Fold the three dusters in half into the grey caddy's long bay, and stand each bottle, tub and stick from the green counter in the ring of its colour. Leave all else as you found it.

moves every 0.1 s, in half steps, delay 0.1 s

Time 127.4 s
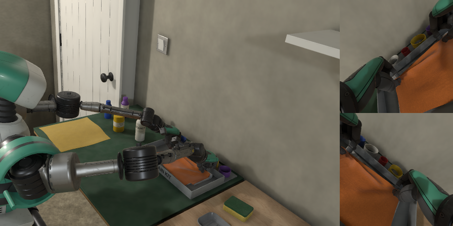C525 R557695538508598516563482576000t516546622i516561624m507545563r490543556l478541551e497627442 L524696574517598506416517448000t516461623i516445624m506455563r490458556l478459551e410646556

R481442482496500504500t499470501i499520501m500499506r500499508l500499505 L481440482498500504500t500525501i499476501m500501506r500501507l500501504
R466438469494500505500t500482499m500500506l500499503 L466436469497500506500l500501502
R445446453491500505500m500500504r500499503l500500502e489444444 L446444454494500508500m500500504r500499503l500500502
R428460441490500507500r500500501 L431460441494500511500t500502500r500500502
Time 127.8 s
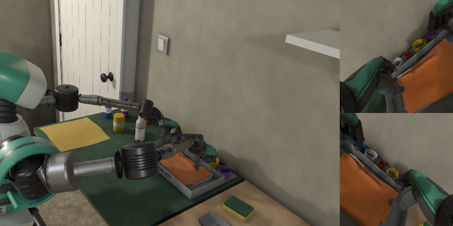C525 R554684535506599514563485576034t515513625i515582625m507543571r490541565l478540557e496621436 L520685570514599505416515448034t515487624i515419626m506457570r490460564l478460556e407639561

R423470435490500510500l500500502 L423470435493500512500e456474538
R426472435490500510500 L426472435493500512500l500500501
R431476441490500510500 L431476441493500512500l500500501
R439482450491500508500 L440480447493500510500
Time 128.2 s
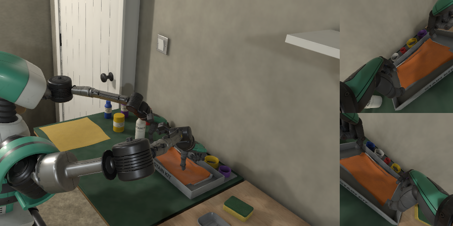C525 R539677522502600507564493576038t515511624i515583625m507543574r490540566l478539559e493611422 L505678558507600500416506447037t515489624i515418625m506457574r490460566l478461558e399634568

R457486463493498507500 L456484465496500507500
R474490478 L472492476497500506500
R488496490497500503500 L488498487
hold
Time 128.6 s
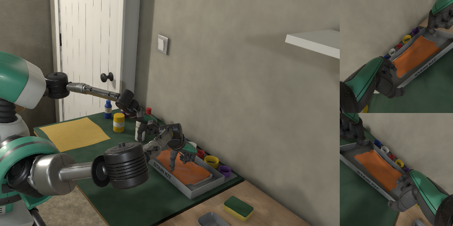C525 R529674513498600503564499577038t515511624i515583625m507543574r490540566l478539559e491609413 L495675549502600497416501447037t515489624i515418625m506457574r490460566l478461559e395633571

L500500500
hold
B500501500
B501509499
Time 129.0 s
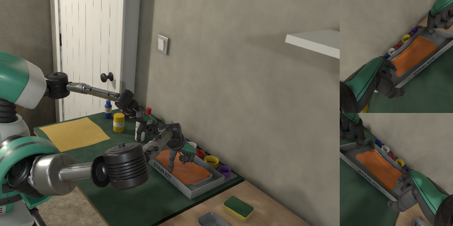C525 R529674513497600502564500577038t515511624i515583625m507543574r490540566l478539559e491609413 L495675549502600497415500447037t515489624i515418625m506457574r490460566l478461559e395633571

B502525498
B504540497
B504549497
B504548497
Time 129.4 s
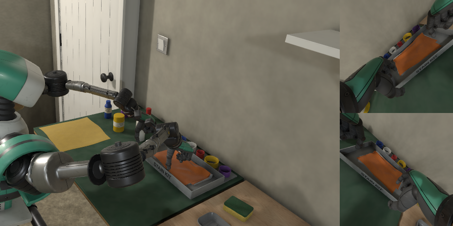C525 R525674518496600503565500576038t515511624i515583625m507543574r490540566l478539559e485609419 L491675554501600498415500447037t515489624i515418625m506457574r490460566l478461559e390633578

B503539497
B502522498
hold
hold
